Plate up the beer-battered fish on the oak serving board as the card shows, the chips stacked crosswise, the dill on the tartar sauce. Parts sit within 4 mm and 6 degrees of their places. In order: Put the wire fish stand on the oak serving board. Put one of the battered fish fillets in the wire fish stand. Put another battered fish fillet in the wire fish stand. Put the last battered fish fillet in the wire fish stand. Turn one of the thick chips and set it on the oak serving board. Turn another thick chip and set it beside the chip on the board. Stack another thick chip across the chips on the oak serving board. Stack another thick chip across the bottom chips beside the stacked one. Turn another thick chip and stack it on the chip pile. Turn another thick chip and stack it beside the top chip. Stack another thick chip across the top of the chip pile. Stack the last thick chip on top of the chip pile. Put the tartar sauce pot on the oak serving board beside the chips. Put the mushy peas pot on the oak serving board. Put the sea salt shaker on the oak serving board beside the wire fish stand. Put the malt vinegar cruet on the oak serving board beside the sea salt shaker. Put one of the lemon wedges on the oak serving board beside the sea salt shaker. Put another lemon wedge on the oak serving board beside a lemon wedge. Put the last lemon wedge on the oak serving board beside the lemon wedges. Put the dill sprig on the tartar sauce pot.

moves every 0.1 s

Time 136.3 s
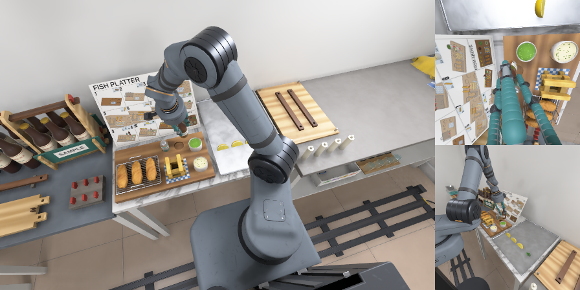C556 R465666382502596529583514446044e498557336

R482527484
R493524494
R499515498
R501506499
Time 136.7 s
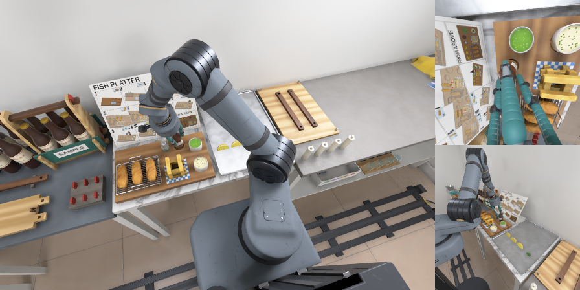C556 R458677376502596528583514446044e491562335

hold
hold
hold
hold
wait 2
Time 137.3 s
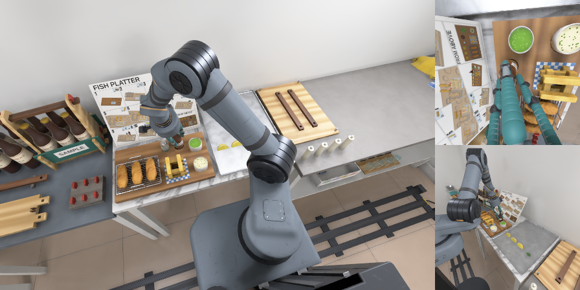C556 R458677376502596528583514446044e491562336

R501503500498500502500
R501506501497500504500
R501507501497500503500
R501506500
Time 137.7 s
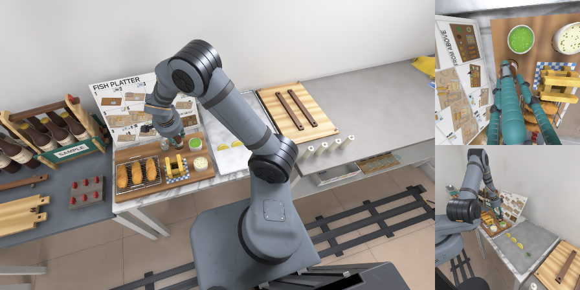C556 R458679376499597525583515446044e492563337

R500505500
R500505500
hold
hold
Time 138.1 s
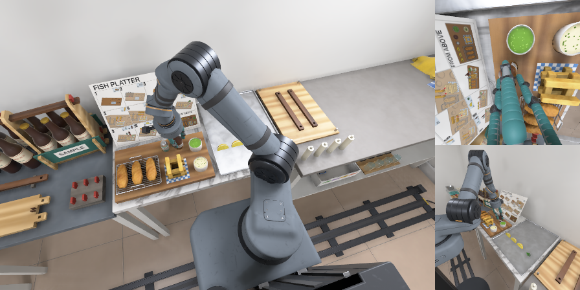C556 R458681376498597525583515446044e492564338

R500501500500500500500
hold
hold
R500502500500500500513
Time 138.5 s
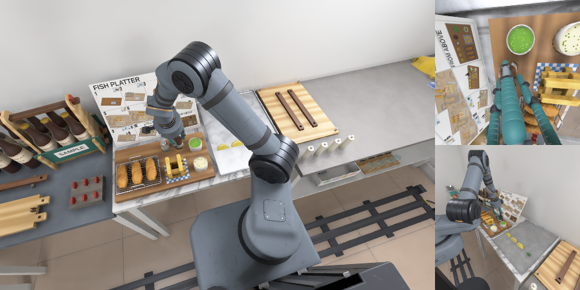C556 R458681376498597525582516446044e492564338

hold
hold
hold
R500498500
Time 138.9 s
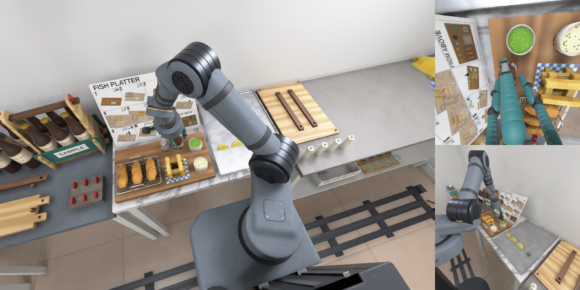C556 R458681376498597525582516446057e492564338

R500491498
R500483496
R501474493
R501468491
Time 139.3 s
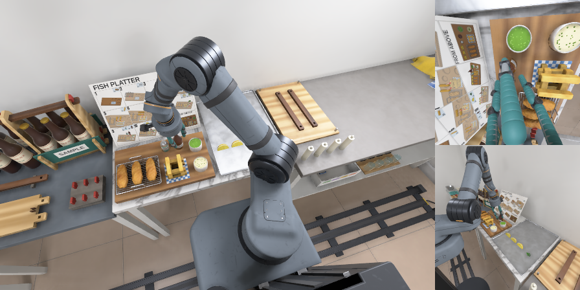C556 R458674374498597526582516446057e495560335

R501470492
R501478494
R500489497
hold
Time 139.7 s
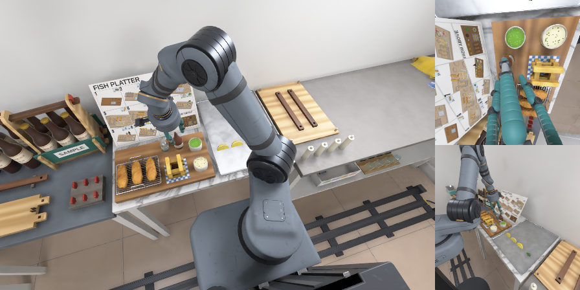C556 R458664371498597526583516446057e499554332

hold
hold
R506494502500500500484
R511489504500499500500
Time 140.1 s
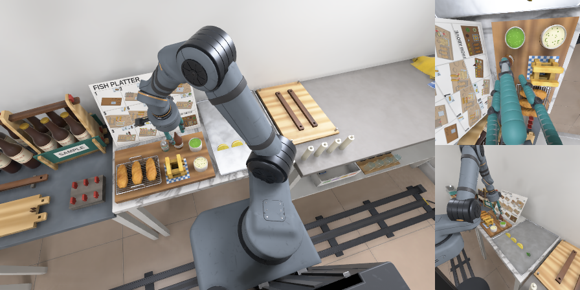C556 R460663372498597525583516446056e500553331

R513492504499491500500
R513497503498481499500
R516500504497475498500
R518501505497473498500
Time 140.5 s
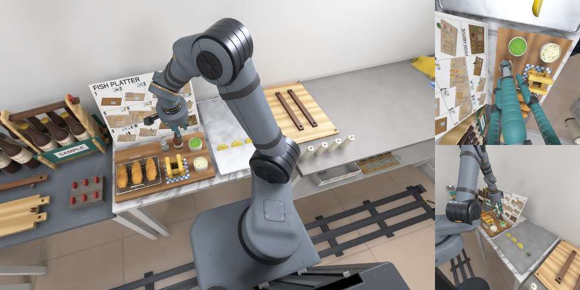C556 R466661373494597522594513467041e507551332

R519502505497473499500
R519503504497473499500
R518503504497472498500
R516503504497472498500
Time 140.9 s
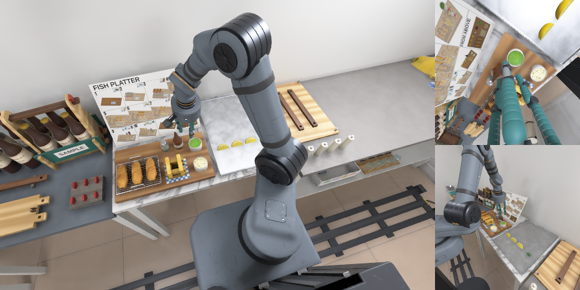C556 R473662375489598515599511502041e515550336

R516503504497472499500
R517503504497472499500
R517502504497472498500
R517502504497472498500
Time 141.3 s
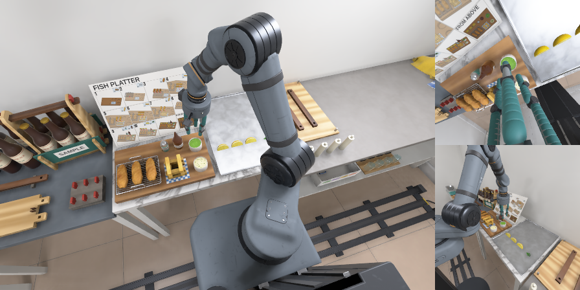C556 R481663377486599505588510547041e520552340

R517503504497472499500
R518504504497472499500
R518504504497472498500
R518504504497472498500
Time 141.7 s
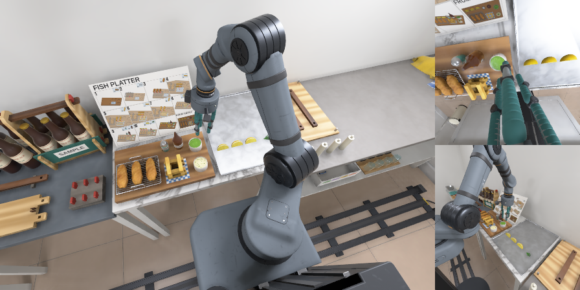C556 R489665379488599495560511579041e524554345

R517504504497472498500
R518505504497472498500
R516506503497472499500
R515506503497472499500
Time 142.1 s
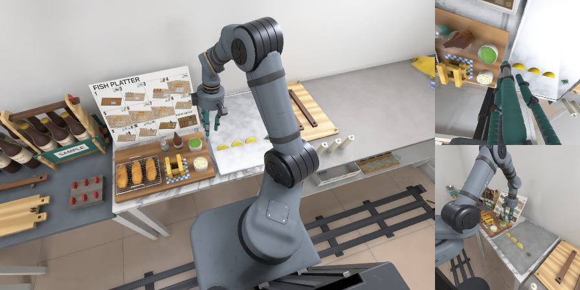C556 R496667380494599486522515596041e525558350

R515507503498472498500
R514508502498473498500
R516512502498476499500
R519519502498481499500
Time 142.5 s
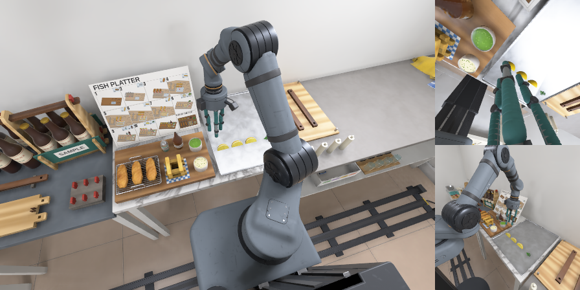C556 R503671381502598482483518597041e524561354

R519529500499489499500
R516534498
R509528497
R503517497
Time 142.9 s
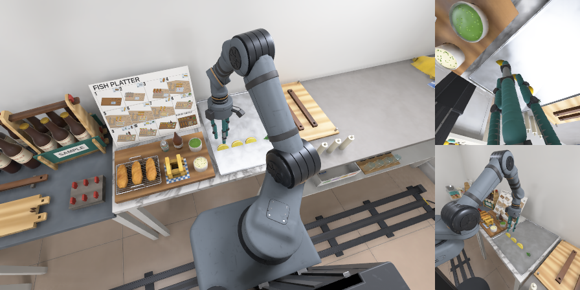C556 R510684380505598481474519595041e524568359

R501507498
hold
hold
hold
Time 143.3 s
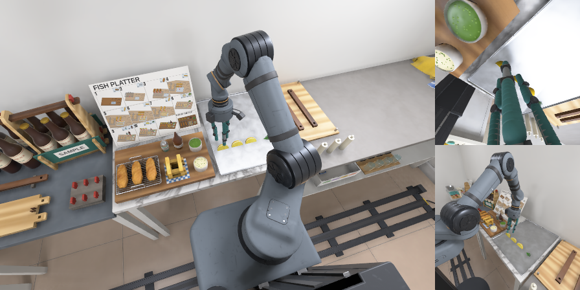C556 R510686380505598482474519595041e524568359

hold
R499510498
R498519496e497515504
R498520496
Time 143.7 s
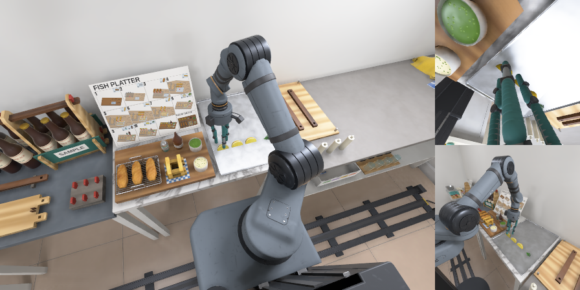C556 R510691379506598482474519595041e524572360

R500515497
R500508499
hold
R500500500
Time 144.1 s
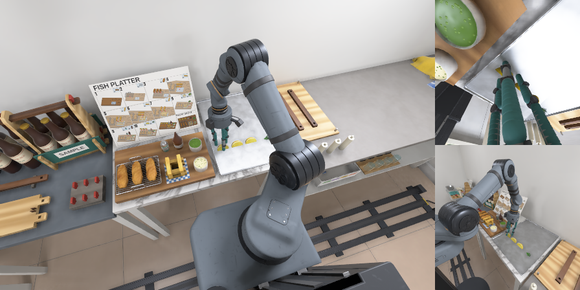C556 R510694378505598482474519595041e523574361

hold
R500500500500500500479
hold
hold
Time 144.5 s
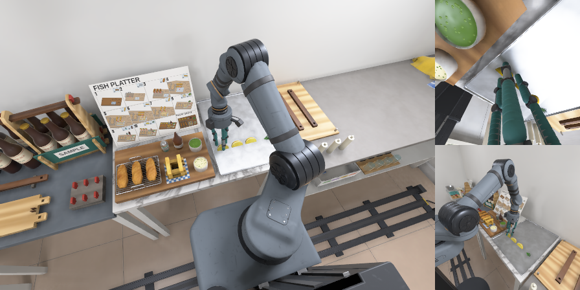C556 R510694378505598482474519595033e523574361

hold
hold
hold
R500498500
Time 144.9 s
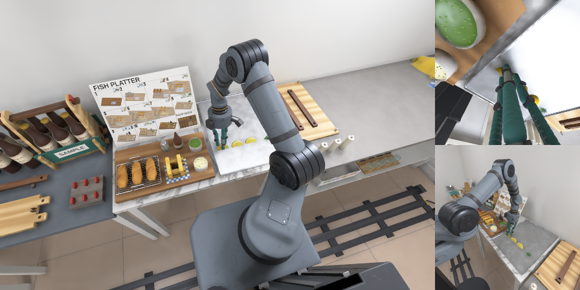C556 R510694378505598482474519595026e523574361

R500491500500500500494
R499481500
R495467499
R489455498
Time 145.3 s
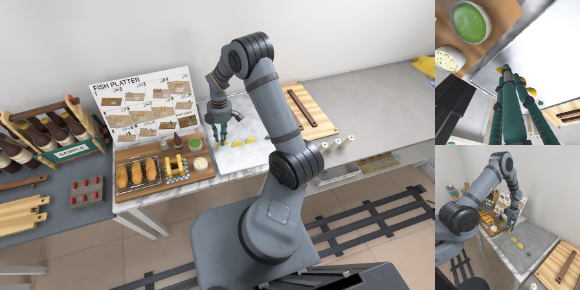C556 R508683378505598482474518595025e524569358

R477452498
R465455498
R453465498
R445474498
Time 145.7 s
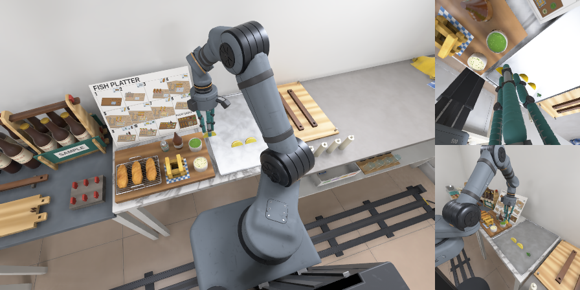C556 R491665378505598482474519595025e518560351

R441483497
R439489497
R438492497
R439493497
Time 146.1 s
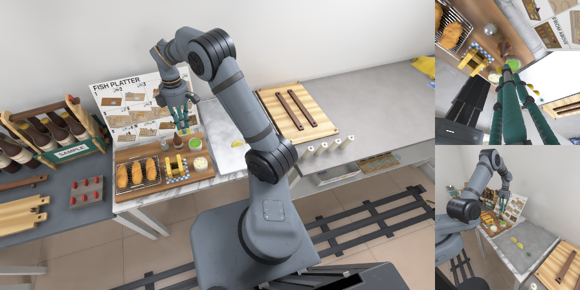C556 R465660376506598481474520595026e501564351

R439496496
R439500496
R440509497
R444520498
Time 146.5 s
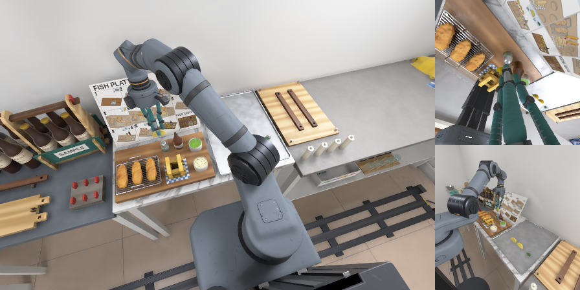C556 R439662375506598481474520594026e480574351

R454534498
R466545499
R480547500
R490542501
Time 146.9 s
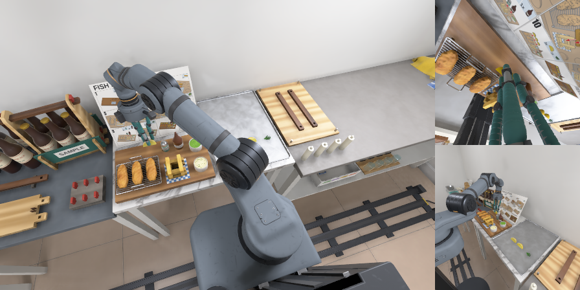C556 R427678374506598481474520594025e466591351

R497529502
R500517502
R501507501
hold
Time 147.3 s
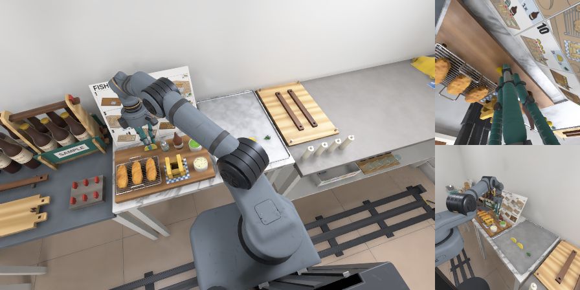C556 R426687374505598481474519595025e465596352

R500500501500500500500
hold
hold
R500500500
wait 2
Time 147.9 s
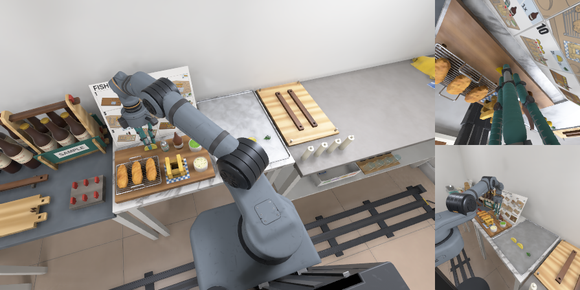C556 R426687374505598481474519595025e465596352

R500504499e503506500
R501508498499499500500e502508501
R501508498
R499506500
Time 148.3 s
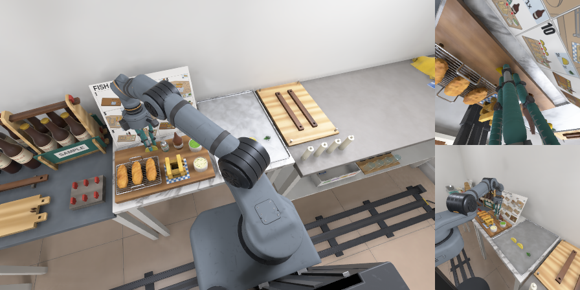C556 R426690374505598480473520594025e465599352

hold
hold
R501502500500500500516
hold
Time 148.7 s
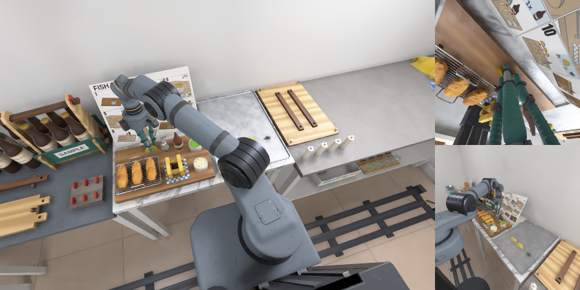C556 R426690374505598481473520594030e465600353

R500501500
hold
hold
hold
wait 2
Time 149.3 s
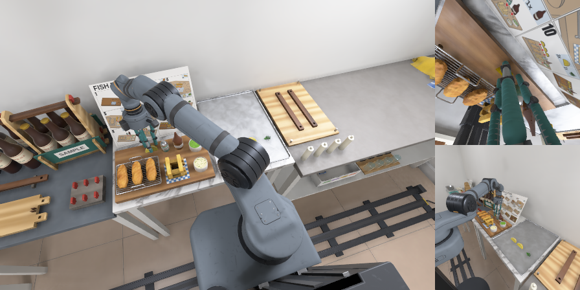C556 R426690374505598480473520594041e465600353

R500492500
R501481500
R504466501
R510455501
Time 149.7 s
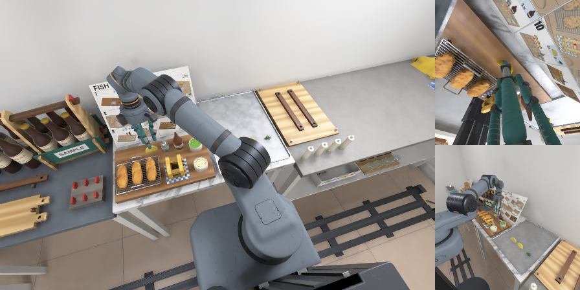C556 R427679374505598481473520594042e466594352

R521452503500500500500
R534456505
R547467507
R555478508
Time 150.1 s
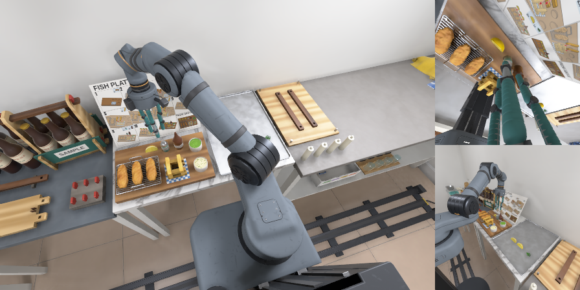C556 R443663377504598482473519594042e479576352

R559490509
R560498509e545483505
R561502509
R561502509
